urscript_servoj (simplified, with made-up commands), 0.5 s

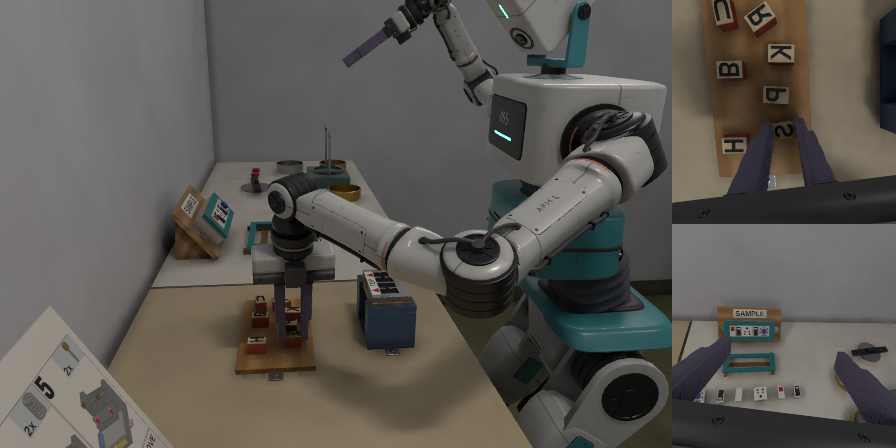R joints 35 93 21 115 -90 93 29, 418 -455 469, 80 -8 -59, -9 -100 1, 128. L joints 61 35 -60 85 -109 92 -37, 528 175 37, 3 -17 -99, -98 -18 0, 27. Torso joints 321. Base. Camera 456 997 505, 0 -95 -31, -100 0 0
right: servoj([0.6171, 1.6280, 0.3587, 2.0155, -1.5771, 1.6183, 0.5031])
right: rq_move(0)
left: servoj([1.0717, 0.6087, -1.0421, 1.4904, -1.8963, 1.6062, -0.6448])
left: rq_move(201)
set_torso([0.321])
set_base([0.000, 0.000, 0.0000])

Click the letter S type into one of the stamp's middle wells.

left: servoj([1.1074, 0.6151, -1.0231, 1.5137, -1.8639, 1.6554, -0.6079])
left: rq_move(227)
